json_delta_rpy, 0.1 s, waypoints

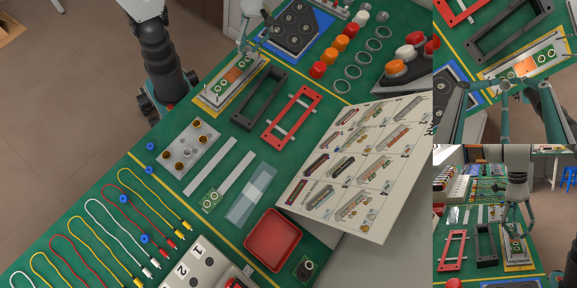R 311 230 877, 0 -1 -100, -64 -77 1, 24, tips 0 -18 200, 16 9 199, -16 10 199. Base. Camera 756 -139 1483, -31 17 -93, 50 87 -1

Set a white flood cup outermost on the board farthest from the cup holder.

{"arm": {"position": {"x": -4.0, "y": 9.7, "z": -26.5}, "rotation": {"roll": 0.5, "pitch": 0.0, "yaw": 0.0}, "grip": 0.06, "thumb": {"thumb_x": 0.0, "thumb_y": 2.7, "thumb_z": -0.7}, "index": {"index_x": -3.8, "index_y": -1.8, "index_z": -0.2}, "middle": {"middle_x": 2.7, "middle_y": -1.2, "middle_z": -0.8}}}
